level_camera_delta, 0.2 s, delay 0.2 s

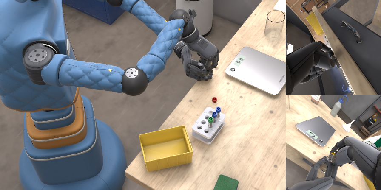R 143 1331 1189, 0 100 1, 84 0 -54, 0, tips 25 46 120, 25 68 127, 6 54 124, -14 43 56. L 156 1386 1193, 92 10 -38, 38 1 92, 0, tips 24 -49 120, 25 -60 123, 6 -31 88, -14 -61 122. Camera 1409, -6 78 62, 100 7 0

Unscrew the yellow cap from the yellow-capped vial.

R500499500500500500500t496520490i498474491m500488493r500500500 L501502503500499500501t501491496i499511496m500494509r501511495
